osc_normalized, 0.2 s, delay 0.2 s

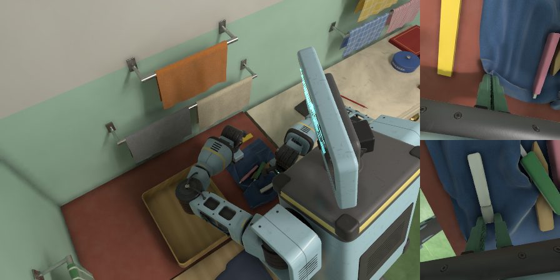R 278 -55 18, -1 0 -100, 99 -11 -1, 16. L 477 51 32, -1 0 -100, -100 5 1, 2. Base. Camera -16 511 1220, 45 -32 -83, -61 -79 -3

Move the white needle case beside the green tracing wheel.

[0.000, 0.000, -0.008, 0.000, 0.000, 0.000, 0.84, 0.000, 0.000, 0.000, 0.000, 0.000, 0.000, 0.95, 0.000, 0.000, 0.000]
